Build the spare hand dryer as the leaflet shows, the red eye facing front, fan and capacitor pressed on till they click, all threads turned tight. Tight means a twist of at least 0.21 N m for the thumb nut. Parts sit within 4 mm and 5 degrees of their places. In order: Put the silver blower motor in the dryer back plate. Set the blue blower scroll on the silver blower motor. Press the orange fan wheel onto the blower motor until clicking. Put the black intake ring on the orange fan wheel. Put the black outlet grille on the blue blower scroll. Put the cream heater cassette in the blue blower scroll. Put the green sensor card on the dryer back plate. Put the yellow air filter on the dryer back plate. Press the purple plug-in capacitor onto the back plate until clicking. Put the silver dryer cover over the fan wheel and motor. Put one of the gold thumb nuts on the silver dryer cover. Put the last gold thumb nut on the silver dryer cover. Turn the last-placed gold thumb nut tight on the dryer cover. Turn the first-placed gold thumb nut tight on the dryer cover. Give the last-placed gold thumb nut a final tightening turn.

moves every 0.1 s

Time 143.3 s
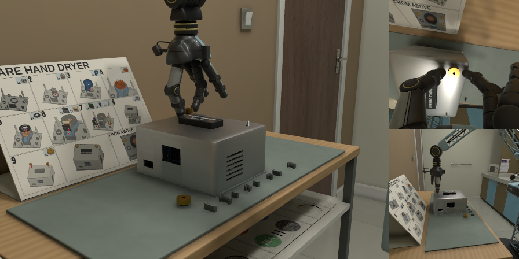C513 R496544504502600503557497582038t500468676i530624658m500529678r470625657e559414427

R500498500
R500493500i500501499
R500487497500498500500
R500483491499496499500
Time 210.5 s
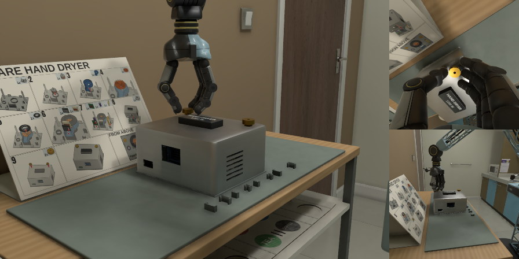C513 R496543504500600500596500527030t500474676i530521677m500526679r470520677e540417414

R500499500500452500500t500495500i500507501m500504500r500508501
R501500500500453500500i500505501m500501500
R500500500500453500500m500498500
R500499500500453500500
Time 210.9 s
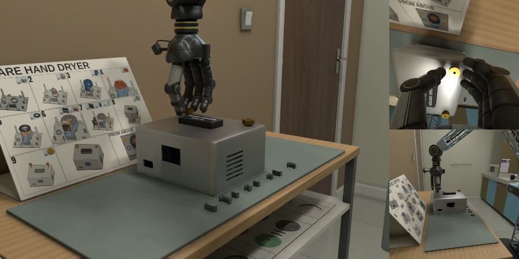C513 R496543504500600500547500588038t500469676i530528678m500530678r470528678e547415418

R500499500500453500500r500501500
R501500500499452500500
R500501500499452500500
R500500500500453500500
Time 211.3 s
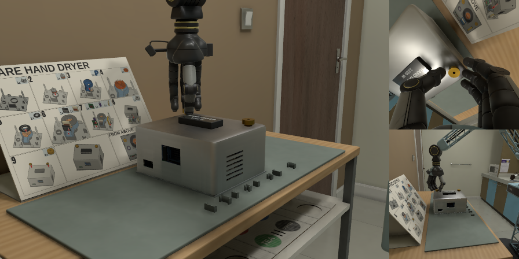C513 R496543504500600500478500598037t500469676i530528678m500529678r470529678e554414423

R500500500500453500500
R500499500500453500500
R501500500500453500500
R501500500500452500500
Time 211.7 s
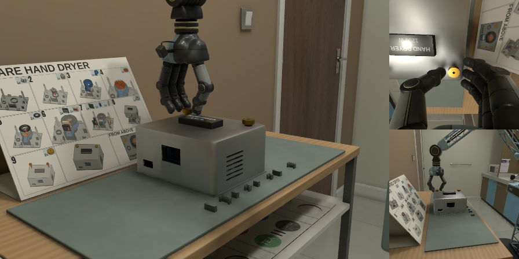C513 R496543504500600500425500567037t500469676i530528678m500529678r470529678e560414428

R500500500500452500500
R500500500499453500500
R500500500499453500500
R500500500500453500500
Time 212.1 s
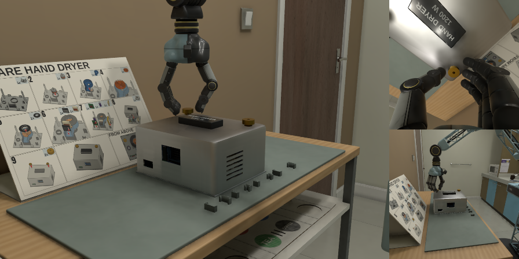C513 R496543504500600500400500493037t500469676i530528678m500529678r470529678e566415433

R500500500500453500500
R500500500500452500500e517505514
R500500500500452500500
R501500500500453500500
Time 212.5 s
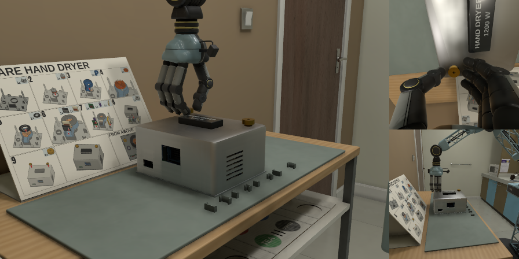C513 R496543504500600500430500429037t500469676i530528678m500529678r470529678e573417439

R500501500500453500500
R500502500500453500500
R500503500500453500500
R500502500500453500500
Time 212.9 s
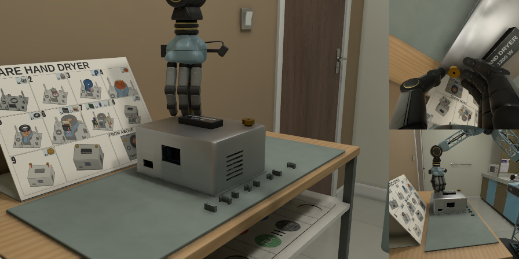C513 R496544504500600500492500400037t500469676i530528678m500529678r470529678e579419444

R500503500500453500500
R501503500500461500500
R500502500500473500500
R500501499500485500500
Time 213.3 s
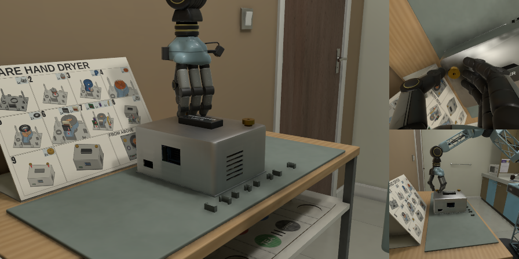C513 R496545504500600500542500409037t500469676i530528678m500529678r470529678e584423449

hold
hold
Rt500501500i500499500m500499500r500499500
R500500500500503500500t500505500i500496500m500496500r500496500
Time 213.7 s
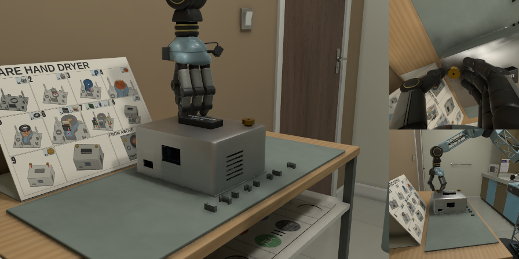C513 R496545504500600500544500410036t500469676i530528678m500528678r470528678e584423449

R500500500500506500500t500506500i500495500m500495500r500495500
R499500500500511500500t500506500i500495500m500495500r500495500
R500500500500525500500t500501500i500495500m500495500r500495500
R501500500500540500500t500505499i500499500m500499500r500499500
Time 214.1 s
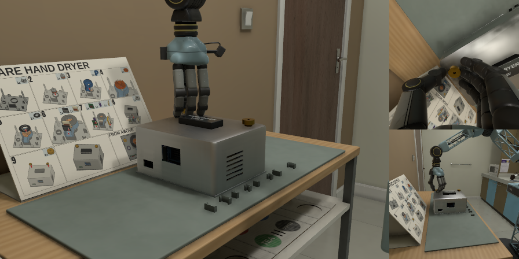C513 R496545504500600500526500403030t500470677i530522678m500524678r470523678e582422448

R502500499500547500500t500514495i500497498m500495498r500497498
R504500499500549500500t500523492i500494497m500492497r500494497
R505500498499550500500t500526490i500493497m500492497r500493497
R505500495499550500500t500525491m500494498r500495499
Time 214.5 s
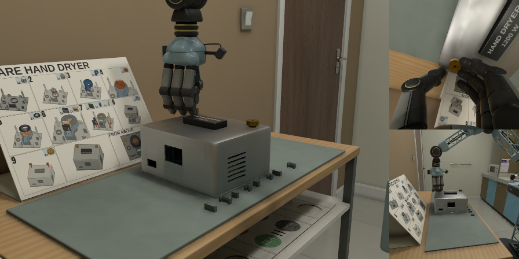C513 R495545506499600501451500413022t500472676i530520676m500516675r470517675e576419442

R503500494499550499500
R503500493498550499500i500493499m500498500r500498500
R505501490497551499500t500520493i500494499m500498500r500498500
R506500490498551499500t500514495i500494499m500497500r500497500
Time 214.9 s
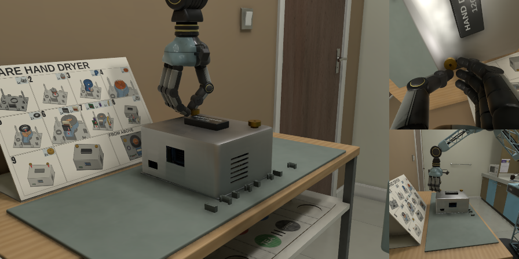C513 R496545506499600501406500466002t500488671i530514675m500514675r470514675e570417437

R501499496499550500500t500490505i500506503m500506503r500506503
R500501493499535500500t500485506
R499501490499516500500t500482507
R501499499500497500500t500484506 B500500500
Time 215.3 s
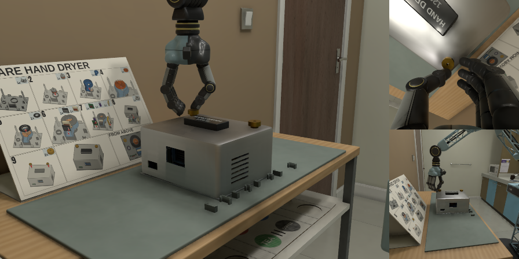C513 R496544506500600501400500505017t500479675i530520678m500519678r470520678e566415433

R500500501t500486504
hold
Rt500503499
Rt500507498
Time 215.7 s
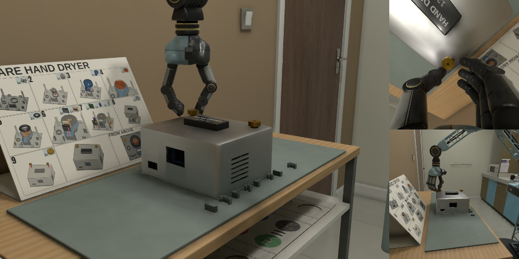C513 R496544506500600501400500500025t500471678i530520678m500520678r470520678e566416434

R501499501
R501500501
R500498500t500499499i500503500m500504500r500503500
R500495499t500495500i500507500m500507500r500507500
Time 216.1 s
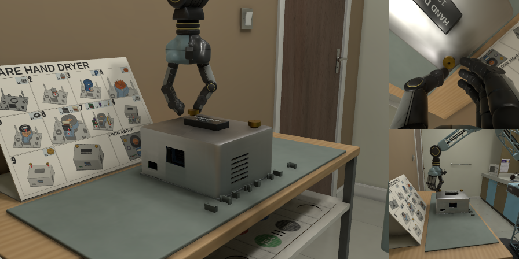C513 R497543507499600501400499500023t500476676i530522678m500522678r470521678e566416434

R500489499500499500500t500493500i500508500m500508500r500508500
R501483500500496500500
R501482500500490500500
R501488498500479500500
